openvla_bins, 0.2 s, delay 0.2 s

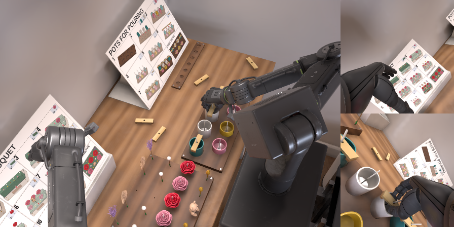R 155 -23 1393, 6 38 92, -92 -34 20, 23, tips 12 20 104, 20 55 105, 5 56 105, -8 36 47, -18 36 43. L -272 114 899, 4 59 80, 83 43 -36, 81, tips 13 10 103, 18 -89 104, 3 -90 105, -11 -90 102, -24 -88 86. Base. Camera 1993, -4 -59 -81

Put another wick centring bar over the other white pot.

103 143 117 113 128 136 78 128 129 128 128 127 128 128 128 128 128 127 129 129 126 131 128 128 128 128 128 128 255 128 128 128 128 128 128 128 128 128 128 128 128 128 128 128 128 128 128
